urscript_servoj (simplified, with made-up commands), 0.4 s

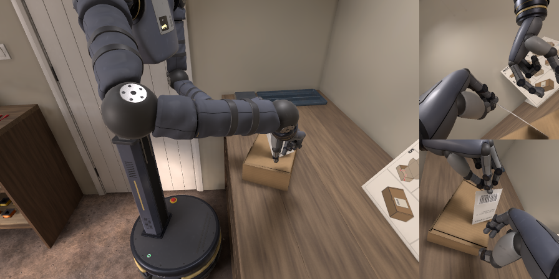R joints 44 51 -65 89 94 -48 -48, 508 -198 1007, -3 6 -100, 37 93 5, 28, tips 15 25 124, 24 69 126, 6 68 125, -10 40 66, -21 39 59. L joints -2 -5 -49 87 81 44 -91, 488 -87 1051, 83 -2 -56, -56 12 -82, 0, tips 15 -42 124, 24 -47 125, 6 -49 123, -10 -43 56, -22 -42 51. Torso joints 927. Base. Camera 442 -782 1439, -20 81 -55, 98 21 -5
right: servoj([0.7704, 0.8839, -1.1346, 1.5451, 1.6365, -0.8401, -0.8331])
right: rq_move(180)
right: set_thumb([0.015, 0.025, 0.124])
right: set_index([0.024, 0.069, 0.126])
right: set_middle([0.006, 0.068, 0.125])
right: set_ring([-0.010, 0.040, 0.066])
right: set_little([-0.021, 0.039, 0.059])
left: servoj([-0.0377, -0.0856, -0.8625, 1.5206, 1.4105, 0.7763, -1.5924])
left: rq_move(255)
left: set_thumb([0.015, -0.042, 0.124])
left: set_index([0.024, -0.047, 0.125])
left: set_middle([0.006, -0.049, 0.123])
left: set_ring([-0.010, -0.043, 0.056])
left: set_little([-0.022, -0.042, 0.051])
set_torso([0.927])
set_base([0.000, 0.000, 0.0000])

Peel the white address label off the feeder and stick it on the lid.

right: servoj([0.7717, 0.8846, -1.1346, 1.5472, 1.6357, -0.8411, -0.8306])
right: rq_move(181)
right: set_index([0.024, 0.068, 0.126])
left: servoj([-0.0223, -0.0709, -0.8831, 1.5366, 1.4497, 0.7950, -1.6164])
left: set_thumb([0.018, -0.050, 0.121])
left: set_index([0.022, -0.044, 0.124])
left: set_middle([0.006, -0.049, 0.124])
set_torso([0.926])
